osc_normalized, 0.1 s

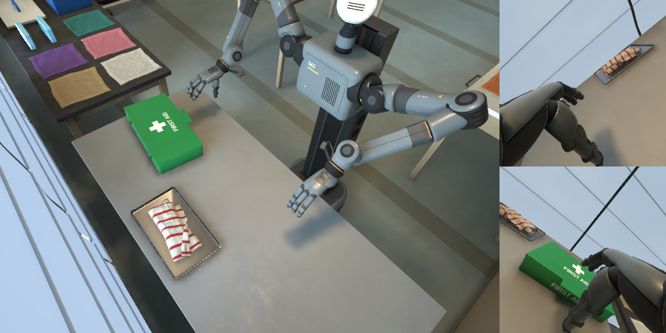R 461 -363 177, 37 -4 -93, 92 -11 37, 96, tips 16 -13 122, 29 106 124, 6 107 125, -18 107 121. L 499 296 182, 20 -1 -98, -98 2 -20, 96, tips 17 13 122, 29 -106 123, 6 -107 125, -18 -107 121. Base. Camera 1020 594 1106, -40 -45 -80, -77 63 3

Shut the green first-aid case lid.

[0.002, 0.003, 0.015, 0.000, 0.000, 0.000, -1.00, 0.000, 0.000, 0.000, 0.000, 0.000, 0.000, 0.000, 0.000, 0.000, 0.000, 0.000, 0.000, 0.000, 0.000, 0.000, 0.000, 0.000, 0.000, -1.00, 0.000, 0.000, 0.000, 0.000, 0.000, 0.000, 0.000, 0.000, 0.000, 0.000, 0.000, 0.000, 0.000, 0.000, 0.000]
